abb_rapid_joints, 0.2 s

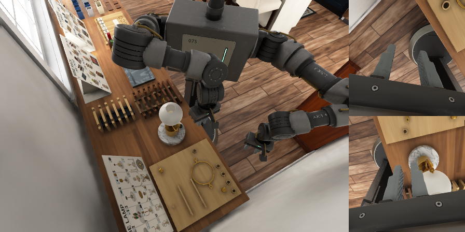R joints 120 -4 -100 107 -70 25 163, 401 37 393, 0 0 -100, 65 -76 0, 14. L joints 101 46 -119 129 -68 -7 -22, 400 306 215, 0 0 -100, -20 -98 0, 38. Torso joints 867. Base. Camera 774 3 1079, -48 -10 -87, -22 98 0
T_ROB_R: MoveAbsJ [119.6,-4.5,-99.6,106.9,-69.6,24.7,162.9], vmax, fine, tool0;
T_ROB_R: g_MoveTo 13.7;
T_ROB_L: MoveAbsJ [100.8,46.4,-119.5,128.7,-68.4,-7.3,-22.3], vmax, fine, tool0;
T_ROB_L: g_MoveTo 37.5;
Set_torso [867.0];
Set_base [0.0,0.0,0.0];

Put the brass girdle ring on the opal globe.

T_ROB_R: MoveAbsJ [117.2,-5.5,-101.7,104.9,-69.0,22.4,161.3], vmax, fine, tool0;
T_ROB_R: g_MoveTo 26.7;
T_ROB_L: MoveAbsJ [99.5,43.7,-118.7,125.0,-67.9,-6.5,-18.5], vmax, fine, tool0;
T_ROB_L: g_MoveTo 27.3;
Set_base [-0.1,0.0,0.0];
